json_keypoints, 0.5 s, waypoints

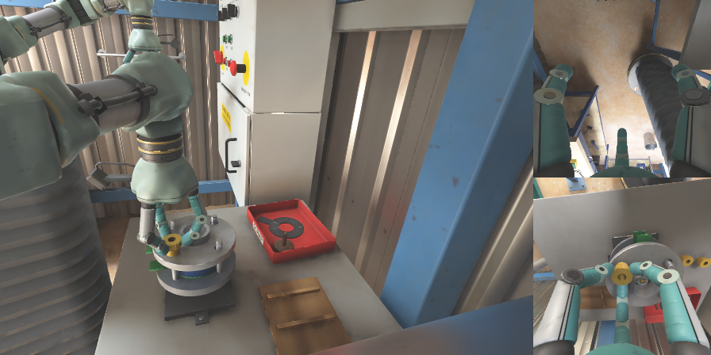R 319 -390 161, 0 0 -100, 79 62 0, 26, tips 0 -21 146, 18 10 147, -18 11 146. L 439 221 329, 0 0 -100, 21 -98 0, 142, tips 0 82 147, 71 -41 147, -71 -41 147. Base. Camera 235 -782 462, 51 74 -43, 84 -54 5
{"right": {"points": [318.8, -390.9, 280.8, 300.4, -404.7, 160.8, 336.9, -376.2, 160.8], "thumb": [0.0, -21.5, 146.3], "index": [18.2, 10.1, 146.6], "middle": [-18.1, 10.8, 146.2]}, "left": {"points": [438.7, 220.9, 449.0, 455.6, 141.6, 329.0, 421.5, 300.1, 329.0], "thumb": [0.0, 82.0, 146.6], "index": [71.1, -41.0, 146.5], "middle": [-71.1, -41.0, 146.5]}, "base": [0.0, 0.0, 0.000]}

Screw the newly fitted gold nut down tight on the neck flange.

{"right": {"points": [318.9, -391.7, 281.0, 309.2, -417.6, 161.0, 328.4, -365.2, 161.1], "thumb": [0.0, -25.5, 146.0], "index": [22.4, 12.6, 146.5], "middle": [-22.2, 13.0, 146.1]}, "left": {"points": [438.5, 220.6, 449.1, 455.5, 141.2, 329.2, 421.4, 299.7, 329.0]}, "base": [-0.1, 0.0, 0.000]}
